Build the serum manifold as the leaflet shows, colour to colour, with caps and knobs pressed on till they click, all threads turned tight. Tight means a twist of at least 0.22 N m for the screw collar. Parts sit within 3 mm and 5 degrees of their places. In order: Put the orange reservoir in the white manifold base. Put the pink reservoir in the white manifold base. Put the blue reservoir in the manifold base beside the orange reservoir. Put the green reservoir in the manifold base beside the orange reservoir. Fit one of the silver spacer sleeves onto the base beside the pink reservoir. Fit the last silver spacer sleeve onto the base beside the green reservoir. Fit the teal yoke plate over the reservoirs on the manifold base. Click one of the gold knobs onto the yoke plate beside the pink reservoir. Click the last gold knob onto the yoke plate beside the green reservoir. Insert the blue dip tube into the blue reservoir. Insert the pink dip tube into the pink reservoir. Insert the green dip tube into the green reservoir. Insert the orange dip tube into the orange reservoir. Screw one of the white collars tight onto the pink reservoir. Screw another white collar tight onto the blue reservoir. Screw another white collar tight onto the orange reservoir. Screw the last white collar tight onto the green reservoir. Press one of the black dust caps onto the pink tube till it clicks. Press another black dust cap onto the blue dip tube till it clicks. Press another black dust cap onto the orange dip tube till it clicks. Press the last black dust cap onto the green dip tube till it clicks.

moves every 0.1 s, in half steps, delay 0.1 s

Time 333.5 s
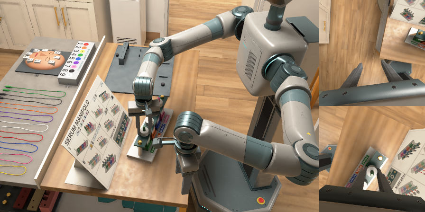C544 R490768491500600500401500490037e510713573 L525730402500600500482500598071e606682389

hold
R503500503500480500510
R503500503500458500500
R503500503500422500500
R501496503500390500500
R501496503500368500500
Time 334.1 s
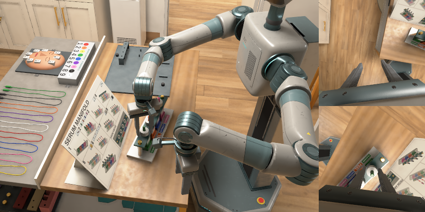C544 R490768491500600500406500465047e510712573 L524730402500600500482500598071e606682389

R501496503500356500500
R503498503500352500500
R503498503500352500500
R501498503500352500500
R503498503501352498500
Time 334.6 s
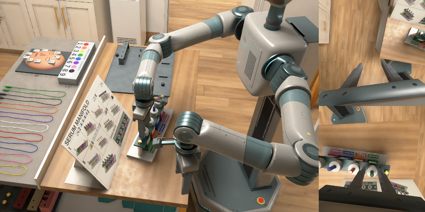C544 R490768491500600501477500403047e509708574 L525730402500600500482500598071e606682389

R501498503500352500500
R501496503498350499500
R501496503498350499500
R501498503500350500500
R503498503500352500500e501494496
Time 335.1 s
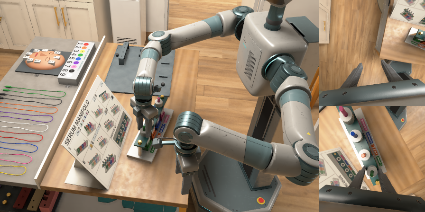C544 R490768491500600500563500423047e508705574 L525730402500600500482500598071e606682389

R501498503500352500500
R501498503500352500500
R501498503500352500500
R501498503500352500500
R503498503500350500500
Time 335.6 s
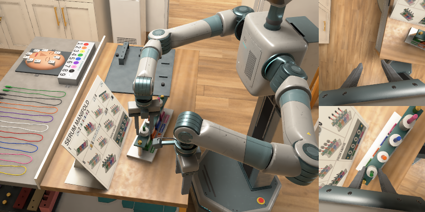C544 R490768491499600500597501523047e508703574 L525730402500600500482500598071e606682389

R503498503500350500500
R503498503500350500500
R501498503500352500500
R501496503500352500500
R501496503500352500500
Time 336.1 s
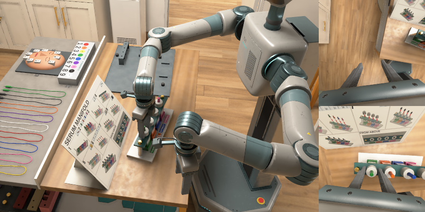C544 R490768491500600500531500595047e508701575 L525730402500600500482500598071e606682389

R501496503500350500500
R501498503500350500500
R501498503500352500500e503504490
R503498503500352500500
R503498503500358500500
